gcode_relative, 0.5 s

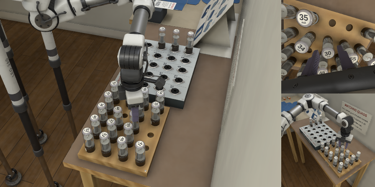R 655 -234 114, 1 -1 -100, 44 -90 1, 42. Base. Camera 879 -885 861, -21 69 -69, 96 28 -1

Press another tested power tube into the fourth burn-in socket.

G91 G1 X0.3 Y0.8 Z-35.4 A0.0 B0.0 C0.0 S21.4
